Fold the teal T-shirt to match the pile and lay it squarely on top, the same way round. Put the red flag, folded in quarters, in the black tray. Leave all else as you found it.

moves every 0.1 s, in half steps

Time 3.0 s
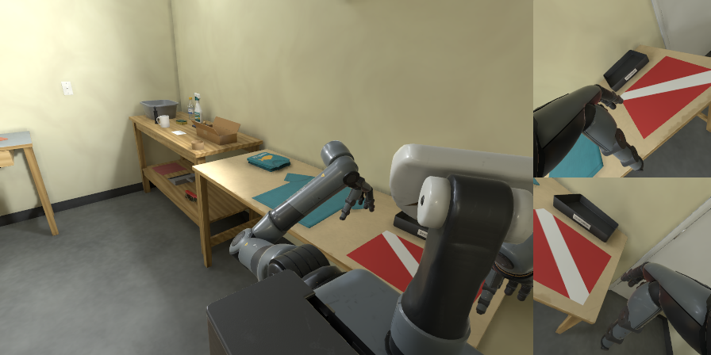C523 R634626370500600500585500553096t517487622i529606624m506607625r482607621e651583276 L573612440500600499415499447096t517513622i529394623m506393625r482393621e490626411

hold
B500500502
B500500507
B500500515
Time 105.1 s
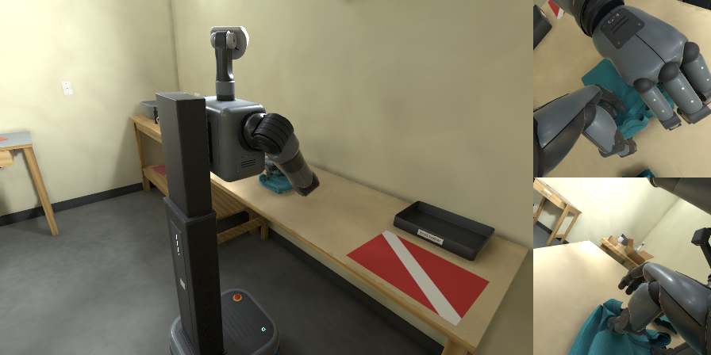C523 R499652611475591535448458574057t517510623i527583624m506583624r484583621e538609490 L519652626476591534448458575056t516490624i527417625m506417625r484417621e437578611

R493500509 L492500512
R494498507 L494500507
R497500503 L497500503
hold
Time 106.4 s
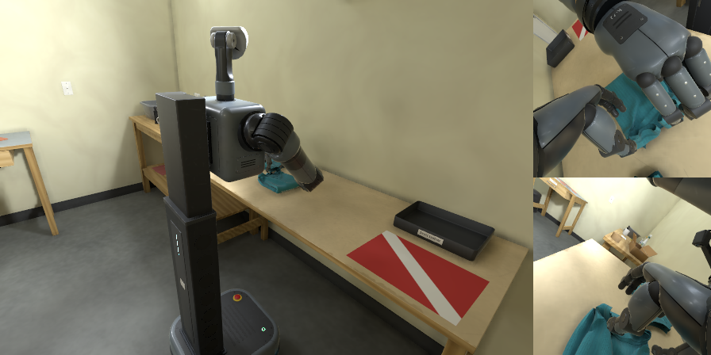C523 R500639608483596524446471579057t517510623i527583624m506583624r484583621e543605492 L522640624484596524445471579056t516490624i527417625m506417625r484417621e435574612

R537482440482500488500 L549482450480500488500e523506499
R540486437480500488500e547480473 L550484448482500488500
R538486438480498488500e546476475 L549486449482500488500
R534488444482498488500e536480477 L544488453485500489500
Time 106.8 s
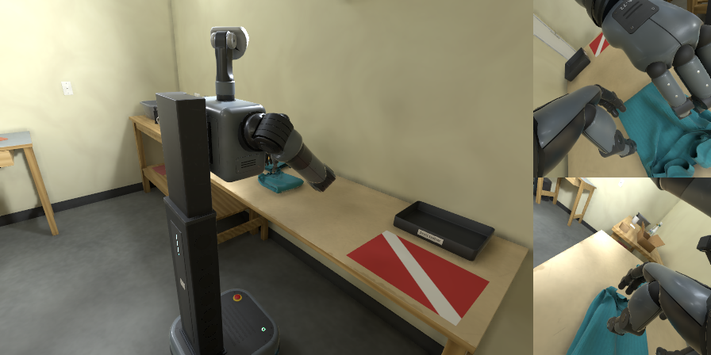C523 R510634593494599509443489582057t517510623i527583624m506583624r484583621e553601485 L534635611494599508444490582056t516490624i527417625m506417625r484417621e440577612

R527492453486500491500 L537490462487500490500
R519494467489500494500 L526492473490500491500
R513496478491500495500 L517496483493500494500
L507498491
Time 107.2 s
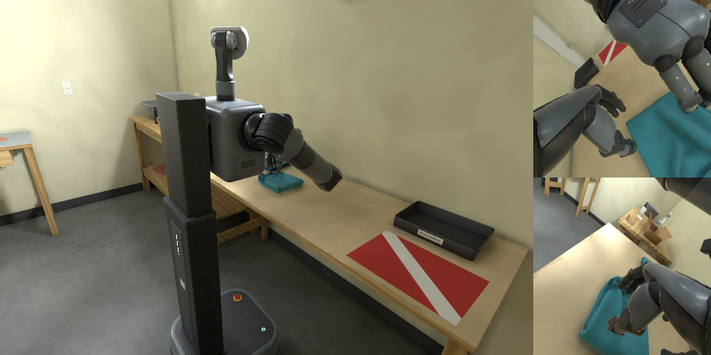C523 R515633584499600501443499582057t517510623i527583624m506583624r484583621e557599482 L540633604500600500443499582056t516490624i527417625m506417625r484417621e443579611

R501500497
hold
L500500500
Rt500504500i500497500m500497500r500497500 L501500497t500497500i500503500m500503500r500503500
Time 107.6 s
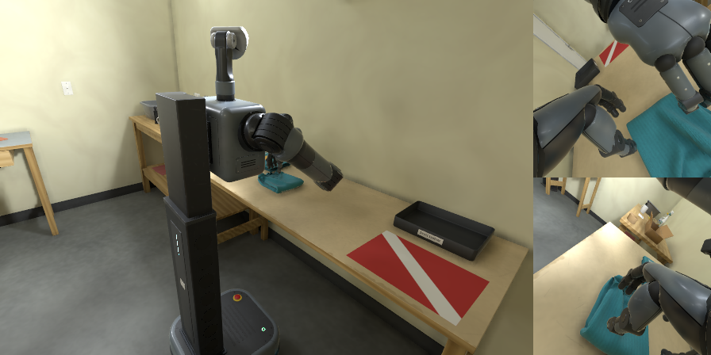C523 R515633584500600500443500582057t517510623i527583624m506583624r484583621e557599482 L541633604500600500443500582056t516490624i527417625m506417625r484417621e443579611

R504506494t500506500i499495500m500495500r500495500 L508506493t500495500i500505500m500505500r500505500
R509514486500502500500 L516514485498502501500t500495500m500505500
R515524479500504500500t500505500i500495500m500495500r500496500 L525524477498504501500t500496500i500505500m500505500r500505500
R516530476500504500500t500504500i500498500m500499500r500497500 L529530471500506500500i500502500m500501500
